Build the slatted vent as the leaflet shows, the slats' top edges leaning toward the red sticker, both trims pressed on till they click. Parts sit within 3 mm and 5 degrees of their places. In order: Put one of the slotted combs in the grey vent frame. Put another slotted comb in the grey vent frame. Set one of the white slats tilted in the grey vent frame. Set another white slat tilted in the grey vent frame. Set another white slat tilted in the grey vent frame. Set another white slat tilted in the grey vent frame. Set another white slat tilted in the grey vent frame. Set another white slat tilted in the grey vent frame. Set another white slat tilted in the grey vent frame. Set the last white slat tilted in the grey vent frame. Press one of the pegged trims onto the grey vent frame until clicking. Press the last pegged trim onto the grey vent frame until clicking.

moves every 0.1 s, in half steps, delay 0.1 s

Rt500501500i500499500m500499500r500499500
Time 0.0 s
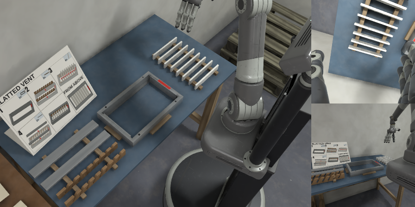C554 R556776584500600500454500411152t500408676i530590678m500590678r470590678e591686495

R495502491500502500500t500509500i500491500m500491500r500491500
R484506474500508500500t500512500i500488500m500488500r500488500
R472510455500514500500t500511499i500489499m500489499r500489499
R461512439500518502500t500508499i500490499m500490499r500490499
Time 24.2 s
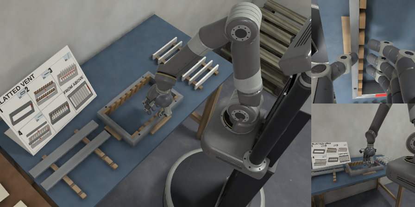C554 R517826477492599506427490567015t500478675i530517678m500517678r470518678e579676456

R504462574500500498500t500501500
R507488608
R507502624
R509504624
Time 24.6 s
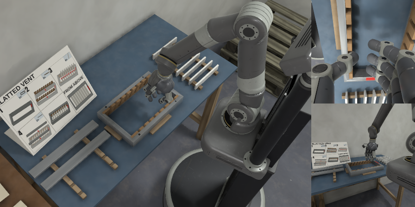C554 R518819496492600506427490567015t500479676i530518678m500518678r470518678e580676462

R510502622502500500500e483514557
R510502622
R509502624
R508502622
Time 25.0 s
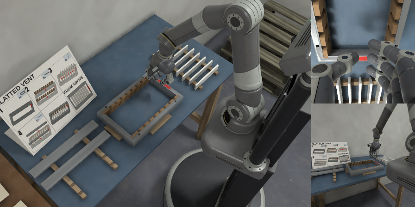C554 R520819520493600506427491567015t500480676i530518678m500518678r470518678e577679472

R508502622
R508504622
R508504622
R508502622
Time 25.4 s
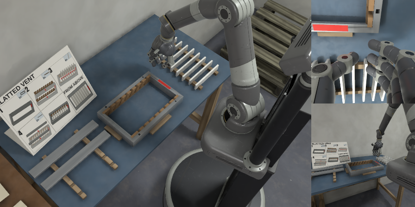C554 R522820551493600506427491567015t500479676i530518678m500518678r470518678e572687490

R508502622502498500500
R510504618
R508512602
R505522582
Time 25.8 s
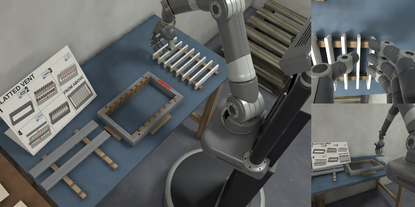C554 R524821578493600506426491567015t500479676i530518678m500518678r470518678e570698505

R502530546
R500530514
R500520500
R500512498
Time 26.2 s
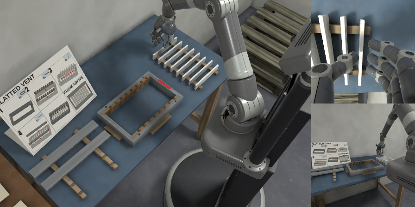C554 R524827586493600506426491567016t500479676i530518678m500518678r470518678e569703511

R500506500
hold
hold
hold
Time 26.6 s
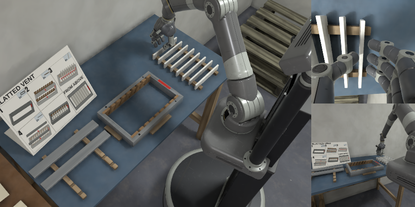C554 R525828586493600507426490567016t500479676i530518678m500518678r470518678e569703511

R500514500
R498528498
R498532498
R500528500
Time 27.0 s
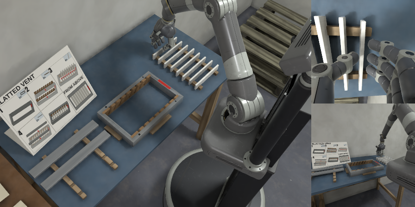C554 R524832586493600506426490566016t500479676i530518678m500518678r470518678e568706512

R500522500
R500514500
hold
hold
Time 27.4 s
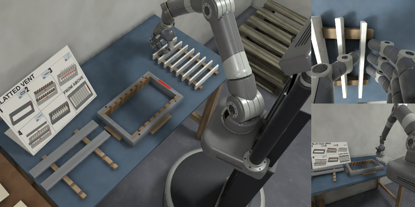C554 R524837586493600507426491566016t500479676i530518678m500518678r470518678e567707514

R500500500
hold
Rt500503500i500496500m500496500r500495500
Rt500504500i500495500m500495500
Rt500504500i500495500m500495500r500495500
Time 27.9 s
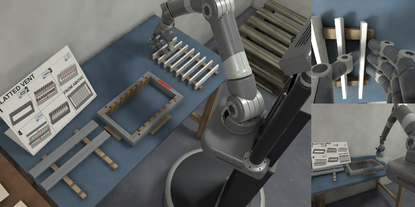C554 R524837586493600507426490567013t500481676i530516678m500517678r470516678e567707514

Rt500504501i500495500m500495500r500494500
Rt500504500i500495500m500495500r500494500
Rt500499500i500499500m500494500r500499500
Rt500506497i500497498m500497498r500497498
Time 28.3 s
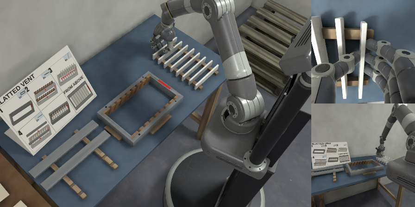C554 R524837586493600507426490566006t500483677i530512679m500512679r470512679e567707514

Rt500518492i500492496m500492496r500491496
Rt500528486i500486494m500488494r500486494
Rt500530484i500485494m500486493r500485493
Rm500485493r500484493
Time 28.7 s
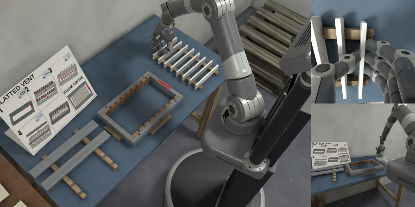C554 R524837586493600507426490566003t500485675i530511678m500511678r470511678e567707514

Rt500528485
R500498500i500485493
R500486500
R500472500
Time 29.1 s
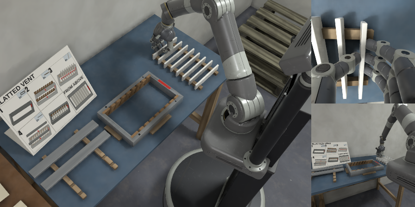C554 R524836586493600507426490566003t500485675i530511678m500511678r470511678e568707513

R500450498
R499434492500496502500
R491430463499486506500
R482438430498474512500
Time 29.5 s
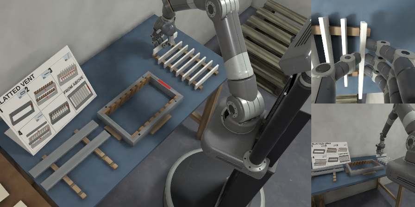C554 R523823583490599506423488563003t500485675i530511678m500511678r470511678e571699507

R472462401498462516500
R468488385496456519500
R466500380495454521500
R468500379495454521500
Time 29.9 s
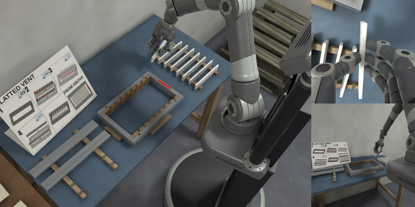C554 R516818558475597499409477536003t500485675i530511678m500511678r470511678e581689498

R468500379497454521500e545482486
R465500378495452523500
R466500380495452523500
R466500380495452523500
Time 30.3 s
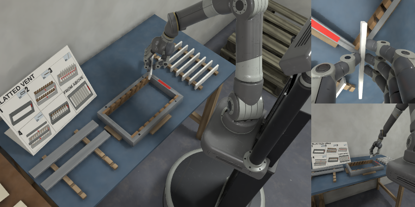C554 R508818531463592486407463503003t500485675i530511678m500511678r470511678e590686495

R464500380495452521500
R464500380495454521500
R464500380495454523500
R464500380495452523500
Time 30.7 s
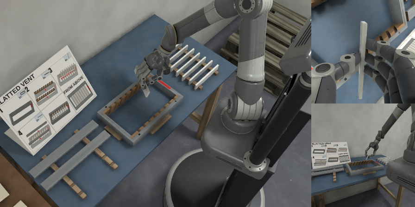C554 R500818503457585469419449471003t500485675i530511678m500511678r470511678e594688498

R464500380495452523500
R464502382495454521500
R468508397494460519500
R473518419496468517500
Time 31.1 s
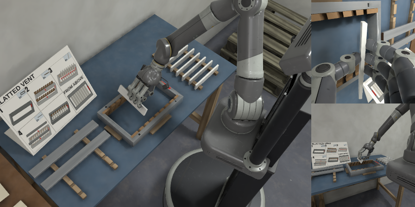C554 R493818478458577452442437449003t500485675i530511678m500511678r470511678e592695508

R485528452497482510500
R495532480499494504500
R499522496498498500500
R500512500
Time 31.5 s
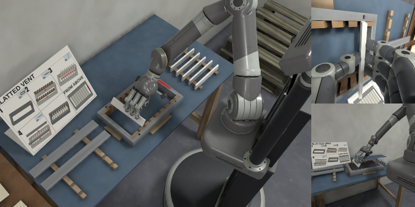C554 R491824471459575448450434445003t500485675i530511678m500511678r470511678e588702515

hold
hold
hold
R496506497502500500500
R493512493
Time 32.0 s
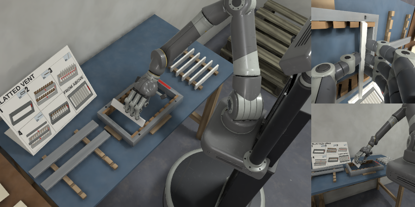C554 R491825471459575448449434445003t500485675i530511678m500511678r470511678e587702516

R493514493
R495510495
R494508499500502500500
R492508501500502498500
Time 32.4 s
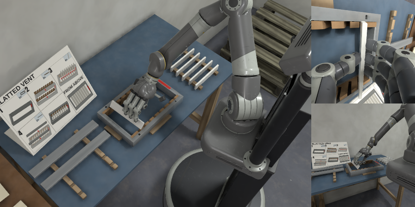C554 R489828469460575448449434444003t500485675i530511678m500511678r470511678e584704517

R494508501
R497508496
R498508498502500502500
R498508498503500504500
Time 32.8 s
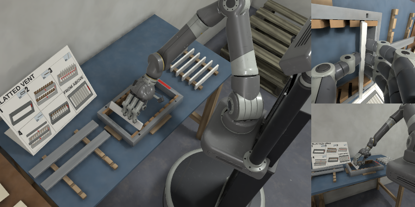C554 R488830469460576448449435445003t500485675i530511678m500511678r470511678e582706518

R495514493503502504500
R492524487503502504500
R490528485502502502500
R490524487
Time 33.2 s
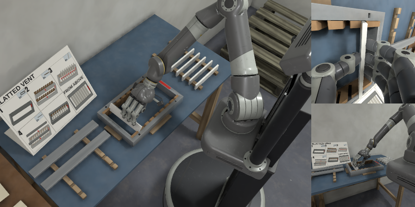C554 R487834467457575450450434444003t500485675i530511678m500511678r470511678e580709520

R493518491
R495512493
hold
hold
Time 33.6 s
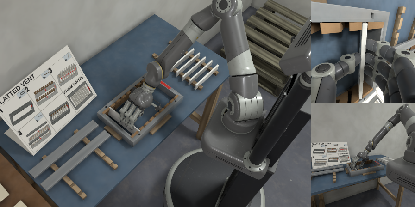C554 R485837465457576451450434444003t500485675i530511678m500511678r470511678e577712521

hold
Rt500514494i500492497m500492497r500492497
Rt500501500i500499500m500499500r500499500
Rt500499500i500501500m500501500r500501500
Rt500498500i500503500m500503500r500503500
Rt500497499i500504499m500504499r500504499
Rt500497499
hold
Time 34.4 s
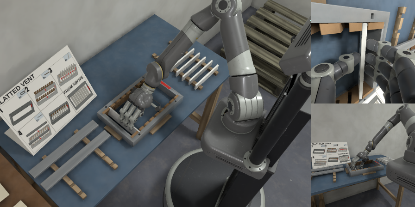C554 R485837465457576451449435444010t500482675i530515678m500515678r470515678e577711521

Rt500499500i500503500m500503500r500503500
hold
Rt500499501i500502501
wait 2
R503492504
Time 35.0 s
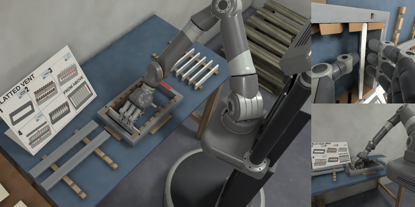C554 R485837465457576451450434444016t500479676i530519678m500518678r470518678e577711521

R510476511
R520460526500504500500
R528452543501510496500
R535458568501522490500e550442455
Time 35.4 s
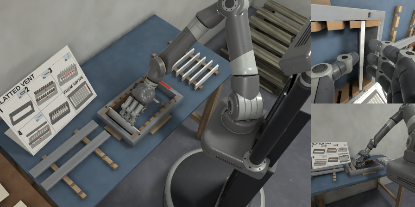C554 R489829471456576453446436445016t500479676i530519678m500518678r470518678e586704517

R541476595500536484500e544444450
R546488615499544480500e531450447
R547492621501548478500
R546494619503548477500
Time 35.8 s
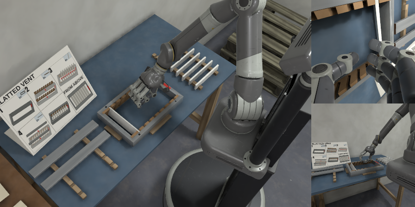C554 R499825495454583468424445467016t500479676i530519678m500518678r470518678e593692505

R544492619503548477500
R545492621501548478500
R546494619501548478500
R546494619503548477500
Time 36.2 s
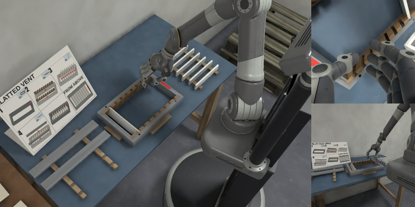C554 R510824522460590484409459498016t500479676i530519678m500518678r470518678e591687496

R545492621503550475500
R543492621503550475500
R543494621505548475500
R545494621505548475500
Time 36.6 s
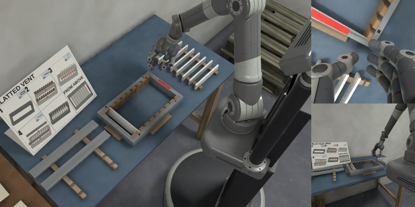C554 R520822549473596498409475533016t500479676i530519678m500518678r470518678e583687495

R543494621503548477500
R540500614503546477500
R535510598503540479500
R523522567504526485500
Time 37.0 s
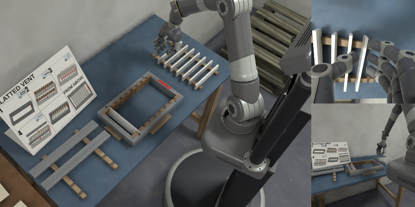C554 R530822574489599505423488563016t500479676i530519678m500518678r470518678e575693501

R510532533503512494500
R503530510
R500520502
R498510498
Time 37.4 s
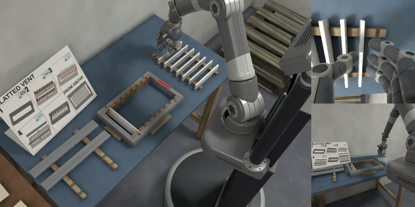C554 R532828578492599506426490567016t500479676i530519678m500518678r470518678e572697505

hold
hold
R500500500
hold
R500508500
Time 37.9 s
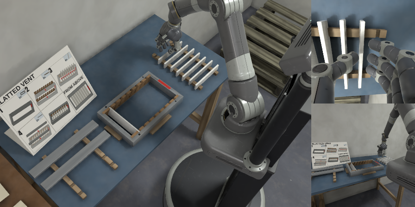C554 R531828578492599507426490566016t500479676i530519678m500518678r470518678e571697505

R500522500
R500530500
R500532500
R500526500
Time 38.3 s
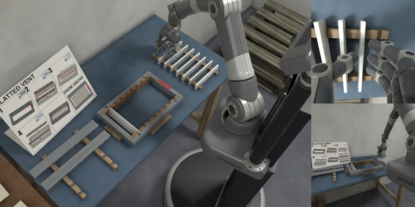C554 R531833578492599507426490566016t500479676i530519678m500518678r470518678e570700508

R500518500
R500510500
hold
R500500500
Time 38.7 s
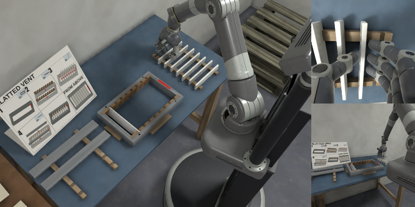C554 R531837578492599507426490566016t500479676i530519678m500518678r470518678e570701509

hold
hold
hold
Rt500505500i500494500m500496500r500496500
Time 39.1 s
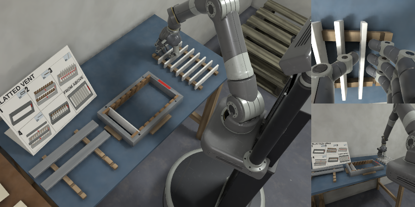C554 R531837578492599507426490566016t500479676i530519678m500518678r470518678e570701509

hold
Rt500505500i500494500r500496501
Rt500505500i500494500m500496500r500496500
Rt500501500i500499500m500496501r500495500
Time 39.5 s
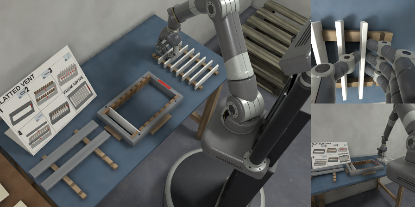C554 R531837578492599507426490566007t500484676i530513679m500514678r470514678e570701509

Rm500496500r500494499
Rt500507497i500495498m500498499r500497499
Rt500519492i500489496m500493497r500493497
Rt500528485i500484493m500488494r500488494
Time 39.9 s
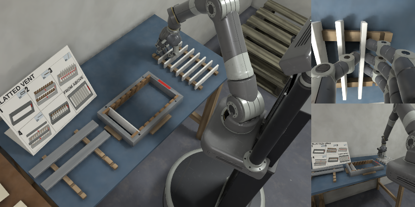C554 R531837578492599507426490566005t500484676i530512678m500512678r470512678e570701509

Rt500530483i500483492m500486493r500485493
Rt500529484i500482492r500484493
Rm500486494
R500492500
